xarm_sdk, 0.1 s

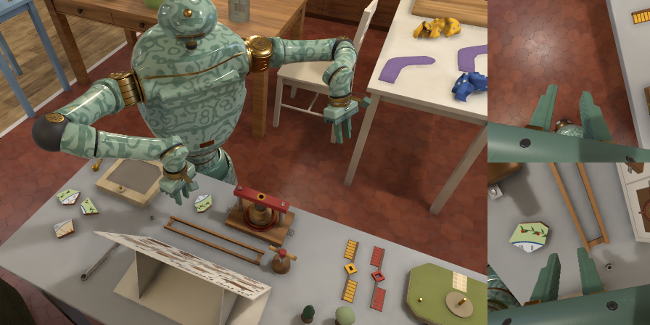R 405 -177 110, 0 0 -100, 49 -87 0, 23. L 473 373 202, 34 7 -94, 21 -98 0, 30. Base. Camera 1106 -293 1008, -61 29 -73, 44 90 -1
right.set_servo_cartesian([404.5, -177.5, 109.6, 180.0, -0.3, 29.3])
right.set_gripper_position(181)
left.set_servo_cartesian([473.4, 373.1, 201.8, 180.0, -20.3, 12.4])
left.set_gripper_position(232)
base.move(0.0, 0.0, 0.0)

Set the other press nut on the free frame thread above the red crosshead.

right.set_servo_cartesian([388.9, -216.4, 88.3, 180.0, 0.3, 38.3])
left.set_servo_cartesian([473.3, 372.8, 201.9, 180.1, -20.3, 12.4])
